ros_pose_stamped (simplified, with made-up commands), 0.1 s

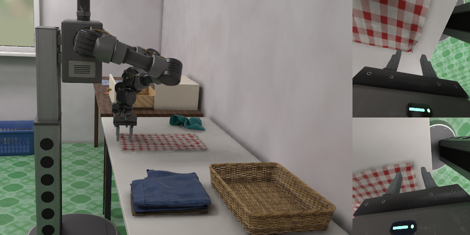R 247 -106 63, -2 0 -100, -100 0 2, 50. L 255 149 62, -2 0 -100, -100 0 2, 50. Base. Camera 48 -2016 666, 22 94 -24, 97 -22 6
right_pose: {position: {x: 0.2467, y: -0.1060, z: 0.0629}, orientation: {x: 0.708, y: -0.706, z: -0.008, w: 0.008}}
right_gripper: {position: 0.0502}
left_pose: {position: {x: 0.2549, y: 0.1493, z: 0.0621}, orientation: {x: 0.708, y: -0.706, z: -0.008, w: 0.009}}
left_gripper: {position: 0.0502}
base: {forward: 0.0000, left: 0.0000, turn_left: 0.000}

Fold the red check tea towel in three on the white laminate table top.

right_pose: {position: {x: 0.2473, y: -0.1060, z: 0.0627}, orientation: {x: 0.708, y: -0.706, z: -0.008, w: 0.009}}
left_pose: {position: {x: 0.2557, y: 0.1493, z: 0.0619}, orientation: {x: 0.708, y: -0.706, z: -0.008, w: 0.009}}
base: {forward: -0.0001, left: 0.0000, turn_left: 0.000}
